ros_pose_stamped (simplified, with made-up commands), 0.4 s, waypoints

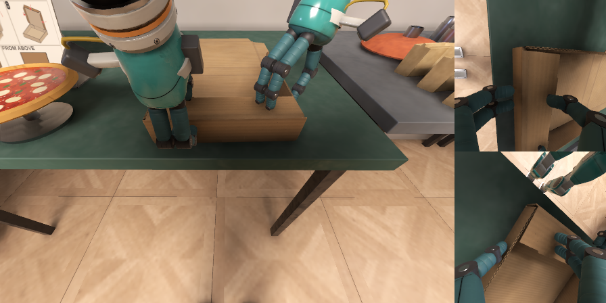R 450 -102 59, -19 25 -95, -59 74 31, 76, tips 0 -46 146, 12 46 146, -12 48 146. L 400 66 55, 43 0 -90, 90 1 43, 45, tips 0 32 129, 12 -30 130, -12 -30 131. Base. Head 0 50. Camera 184 0 216, 64 0 -76, 0 -100 0
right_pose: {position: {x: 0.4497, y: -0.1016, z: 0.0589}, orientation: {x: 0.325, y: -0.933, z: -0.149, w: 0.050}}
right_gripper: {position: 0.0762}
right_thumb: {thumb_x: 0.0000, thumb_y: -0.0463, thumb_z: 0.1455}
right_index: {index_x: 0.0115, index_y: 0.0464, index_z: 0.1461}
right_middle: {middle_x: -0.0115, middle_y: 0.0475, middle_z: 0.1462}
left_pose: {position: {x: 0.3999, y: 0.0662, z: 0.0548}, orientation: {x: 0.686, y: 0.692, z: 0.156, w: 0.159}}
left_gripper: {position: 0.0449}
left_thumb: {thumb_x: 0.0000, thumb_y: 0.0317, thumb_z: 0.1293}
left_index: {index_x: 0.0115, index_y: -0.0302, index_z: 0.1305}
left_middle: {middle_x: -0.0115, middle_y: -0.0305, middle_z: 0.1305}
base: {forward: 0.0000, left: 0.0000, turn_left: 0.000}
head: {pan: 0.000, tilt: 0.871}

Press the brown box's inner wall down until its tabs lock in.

right_pose: {position: {x: 0.4483, y: -0.1019, z: 0.0542}, orientation: {x: 0.327, y: -0.933, z: -0.142, w: 0.050}}
right_gripper: {position: 0.0599}
right_thumb: {thumb_x: 0.0000, thumb_y: -0.0437, thumb_z: 0.1455}
right_index: {index_x: 0.0115, index_y: 0.0424, index_z: 0.1470}
right_middle: {middle_x: -0.0115, middle_y: 0.0446, middle_z: 0.1470}
left_pose: {position: {x: 0.4022, y: 0.0668, z: 0.0382}, orientation: {x: 0.685, y: 0.691, z: 0.162, w: 0.165}}
left_gripper: {position: 0.0451}
left_thumb: {thumb_x: 0.0000, thumb_y: 0.0322, thumb_z: 0.1297}
left_index: {index_x: 0.0115, index_y: -0.0304, index_z: 0.1305}
left_middle: {middle_x: -0.0115, middle_y: -0.0306, middle_z: 0.1305}
base: {forward: -0.0001, left: -0.0005, turn_left: 0.000}
